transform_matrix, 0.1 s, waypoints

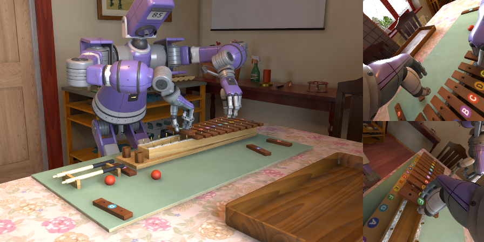R 495 -26 104, 1 0 -100, -17 98 -1, 24, tips 15 28 124, 23 67 125, 7 66 125, -10 43 56. L 564 147 152, 0 0 -100, -96 27 0, 35, tips 15 -21 124, 24 -72 125, 6 -72 125, -10 -40 66. Base. Camera 1626 -759 448, -82 53 -23, 54 84 0
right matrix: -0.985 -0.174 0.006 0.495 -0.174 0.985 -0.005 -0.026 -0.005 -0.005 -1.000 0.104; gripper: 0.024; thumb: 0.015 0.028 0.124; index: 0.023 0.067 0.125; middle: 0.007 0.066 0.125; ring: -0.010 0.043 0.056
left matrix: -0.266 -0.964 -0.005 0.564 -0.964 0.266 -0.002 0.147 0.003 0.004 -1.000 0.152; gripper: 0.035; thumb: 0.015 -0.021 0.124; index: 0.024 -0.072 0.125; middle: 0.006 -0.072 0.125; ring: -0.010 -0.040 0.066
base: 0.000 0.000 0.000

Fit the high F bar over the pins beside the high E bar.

right matrix: -0.983 -0.182 0.032 0.497 -0.182 0.983 -0.004 -0.029 -0.031 -0.010 -0.999 0.098; gripper: 0.010; thumb: 0.016 0.039 0.122; index: 0.023 0.063 0.124; middle: 0.006 0.060 0.123
left matrix: -0.272 -0.962 -0.004 0.563 -0.962 0.272 0.000 0.147 0.001 0.004 -1.000 0.152; gripper: 0.036; thumb: 0.015 -0.022 0.124; index: 0.024 -0.071 0.125; middle: 0.006 -0.071 0.125; ring: -0.010 -0.040 0.065
